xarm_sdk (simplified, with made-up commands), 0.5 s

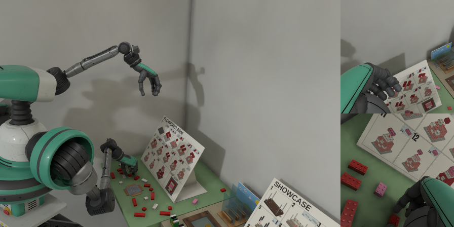R 521 -61 15, 2 1 -100, 79 -61 1, 10, tips 15 29 124, 15 65 125, 6 43 75, -10 40 66, -21 39 59. L 509 -197 500, -27 -22 -94, -82 57 10, 45, tips 15 -17 124, 21 -77 125, 4 -77 125, -13 -77 122, -28 -80 109. Base. Camera -427 -862 878, 79 47 -38, 52 -85 3
right.set_servo_cartesian([520.7, -61.4, 14.8, 179.4, -1.2, 52.1])
right.set_gripper_position(90)
right.move_thumb(14.8, 28.9, 124.3)
right.move_index(15.0, 64.8, 125.4)
right.move_middle(6.2, 43.4, 74.6)
right.move_ring(-10.5, 40.1, 65.9)
right.move_little(-21.1, 39.4, 59.5)
left.set_servo_cartesian([508.9, -197.1, 499.8, 173.7, -19.6, -122.6])
left.set_gripper_position(397)
left.move_thumb(15.2, -17.1, 124.3)
left.move_index(20.8, -77.1, 124.9)
left.move_middle(3.7, -76.8, 125.0)
left.move_ring(-12.9, -77.4, 121.7)
left.move_little(-27.9, -79.6, 109.4)
base.move(0.0, 0.0, 0.0)

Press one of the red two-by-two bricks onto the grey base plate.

right.set_servo_cartesian([520.6, -61.7, 12.7, 179.5, -1.1, 52.1])
right.set_gripper_position(0)
right.move_thumb(14.8, 36.0, 124.6)
right.move_index(16.3, 55.6, 125.7)
right.move_middle(6.2, 43.5, 74.4)
right.move_ring(-10.6, 40.1, 66.0)
right.move_little(-20.7, 39.4, 59.4)
left.set_servo_cartesian([509.5, -197.2, 499.5, 173.6, -19.7, -122.6])
left.set_gripper_position(399)
left.move_thumb(15.1, -17.2, 124.3)
left.move_index(20.8, -77.6, 124.8)
left.move_middle(3.7, -76.7, 124.9)
left.move_little(-28.0, -79.3, 109.3)
base.move(-0.1, 0.0, 0.0)
